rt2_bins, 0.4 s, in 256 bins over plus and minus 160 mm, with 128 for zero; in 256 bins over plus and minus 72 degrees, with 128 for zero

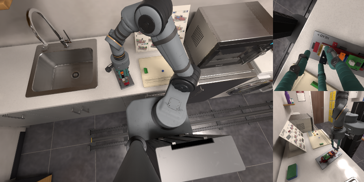R 369 187 92, -12 -4 -99, 26 96 -7, 45. Base. Camera -4 162 766, 36 -5 -93, -15 -99 0

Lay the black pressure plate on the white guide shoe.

0 128 128 125 128 128 127 183 128 128 128
